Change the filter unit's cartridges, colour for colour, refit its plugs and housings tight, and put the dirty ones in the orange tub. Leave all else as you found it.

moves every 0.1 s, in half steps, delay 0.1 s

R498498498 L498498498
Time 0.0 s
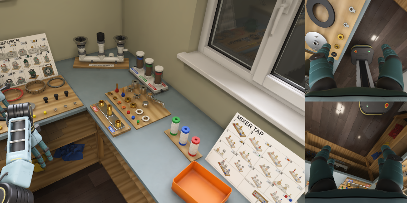C538 R402703413500600500411500545112t519434631i519566631m481566631r481434631e419663340 L331718486500600500589500455112t519566631i519434631m481434631r481566631e260674460

R498496498 L498496498
R498486498e500486502 L498486498e502488500
R498472498e500472502 L498474498e502476500
R498456498e500456502 L498458498e502458500
R498444498e498446502 L498444498e502448500
R498430498e499440504 L498430498e504440499
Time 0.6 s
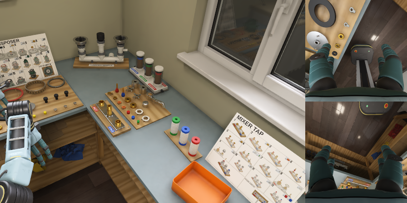C538 R402700413500600500411500545112t519434631i519566631m481566631r481434631e419660340 L331715486500600500589500455112t519566631i519434631m481434631r481566631e260671460

R498430498e499436504 L498428498e504438499
R498430498e499436504 L498430498e504438499
R498436498e499438504 L498436498e504440499
R498440498e498440502 L498442498e502442500
R498442500e498442502 L498442498e502444500
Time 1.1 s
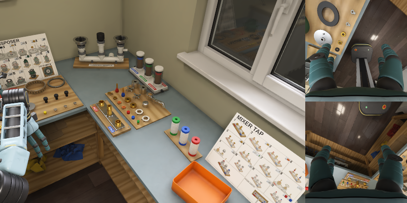C538 R402687413500600500411500545112t519434631i519566631m481566631r481434631e419648340 L331702486500600500589500455112t519566631i519434631m481434631r481566631e260659460

R498446500e501444504 L498446498e502446500
R498444498e501444504 L498444498e502446500
R498442498e500442502 L498442498e502444500
R498442498e500442502 L498442498e502444500
R498442498e500442502 L498442498e502444500
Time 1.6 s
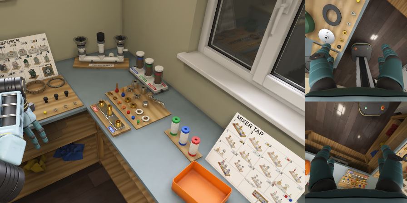C538 R402676413500600500411500545112t519434631i519566631m481566631r481434631e419637340 L331691486500600500589500455112t519566631i519434631m481434631r481566631e260648460

R498442498e500442502 L498442498e502444500
R498440498e500442502 L498442498e502444500
R498444498e500442502 L498444498e502444500
R498452498e502444502 L498454498e500448502
R498468498e502458502 L496468499e500462502
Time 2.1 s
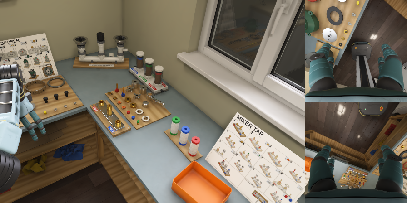C538 R402665413500600500411500545112t519434631i519566631m481566631r481434631e419626340 L331681486500600500589500455112t519566631i519434631m481434631r481566631e260636460

hold
L498492500
hold
hold
hold
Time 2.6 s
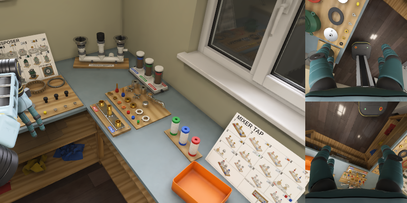C538 R402661413500600500411500545112t519434631i519566631m481566631r481434631e419621340 L331676487500600500589500455112t519566631i519434631m481434631r481566631e260631460

hold
hold
B503501497
B507501493
R498498500 B512502488
B516503484
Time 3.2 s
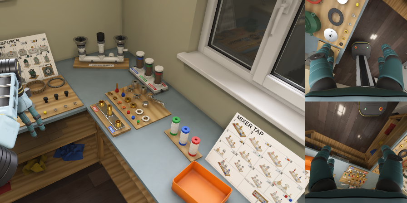C538 R402660413500600500411500546112t519434631i519566631m481566631r481434631e419621340 L333675487500600500589500455112t519566631i519434631m481434631r481566631e261631462

B521504480
B525504476
B529505472
B532505468
B536506464
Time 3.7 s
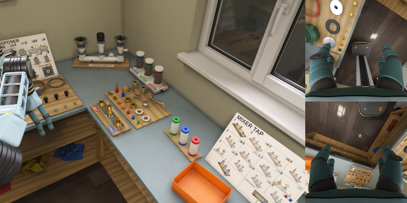C538 R409660415500600500414500551112t519434631i519566631m481566631r481434631e422620341 L345675494500600500586500449112t519566631i519434631m481434631r481566631e274631475

B539506461
B543507457
B546507454
B549507451
B552508449
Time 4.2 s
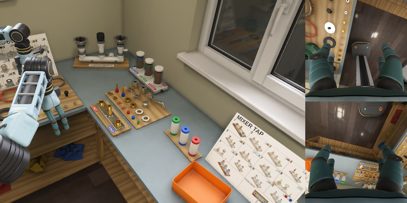C538 R424660418500600500422500563112t519434631i519566631m481566631r481434631e426620343 L371675506500600500578500437112t519566631i519434631m481434631r481566631e299631498

B554508447
B556508445
B558508443
B560509441
B561508440
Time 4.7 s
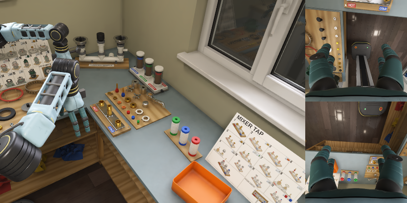C538 R446660419500600500437500578112t519434631i519566631m481566631r481434631e432620345 L413675516500600500563500422112t519566631i519434631m481434631r481566631e338631521

B561508440
B562508439
B562509438
B563509438
B562509439
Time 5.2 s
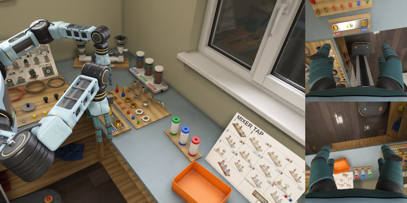C538 R470660415500600500456500590112t519434631i519566631m481566631r481434631e439620346 L459675516500600500544500410112t519566631i519434631m481434631r481566631e386631539

B561508440
B560508440
L495498497 B559508441
B558509443
B556508445
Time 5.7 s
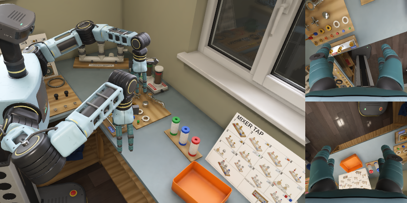C538 R489660407500600500475500597112t519434631i519566631m481566631r481434631e446621345 L499675508500600500525500403112t519566631i519434631m481434631r481566631e437631545

B554508447
B551507450
B548507453
B545507455
B542507458
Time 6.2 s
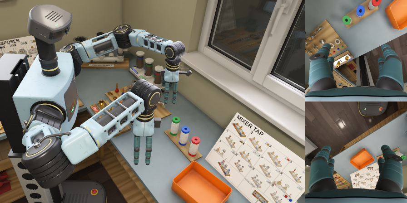C538 R508660394500600500496500600112t519434631i519566631m481566631r481434631e452621343 L538676491499600500504500400112t519566631i519434631m481434631r481566631e481631541

B539506461
B535506465
B531505469
B528505473
B524504477
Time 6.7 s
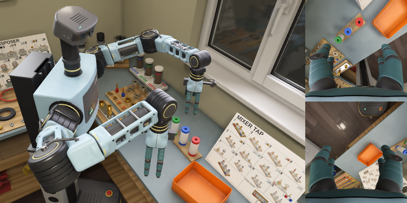C538 R518661383500600500510500600112t519434631i519566631m481566631r481434631e455621341 L562676476499600500490500400112t519566631i519434631m481434631r481566631e511631533

B519504481
B515503485
B511502489
B506501493
hold
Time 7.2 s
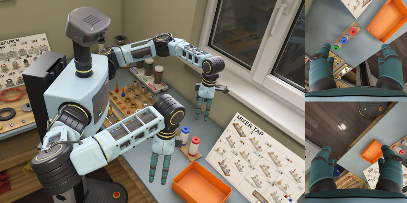C538 R522660378500600500516500599112t519434631i519566631m481566631r481434631e457621340 L572675468500600500484500401112t519566631i519434631m481434631r481566631e526631528

hold
hold
hold
hold
hold
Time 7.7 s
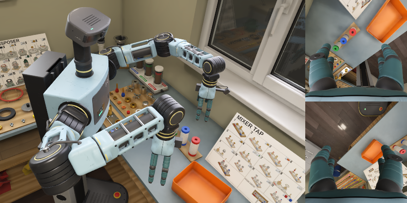C538 R522660378500600500517500599112t519434631i519566631m481566631r481434631e457620340 L572675467500600500483500401112t519566631i519434631m481434631r481566631e527631527

hold
hold
L491502516500510500500t500492500i500508500m500508500r500492500
L485506533500522500500t500488500i500512500m500512500r500488500
L474512561500540500500t500488500i500512500m500512500r500488500
